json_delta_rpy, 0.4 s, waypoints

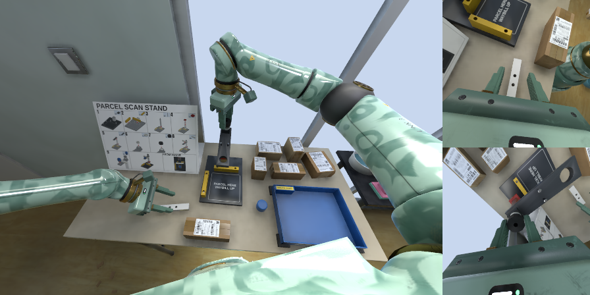R 527 -112 256, 0 0 -100, -73 69 0, 33. L 362 125 67, -8 -64 -77, -99 13 0, 49. Base. Head -12 49. Camera 134 -15 593, 64 -13 -76, -20 -98 0

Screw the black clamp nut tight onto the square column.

{"right": {"position": {"x": -0.6, "y": -1.3, "z": -1.1}, "rotation": {"roll": -0.1, "pitch": 0.4, "yaw": -33.3}, "grip": 0.01}, "left": {"position": {"x": -0.1, "y": -0.1, "z": 0.0}}}
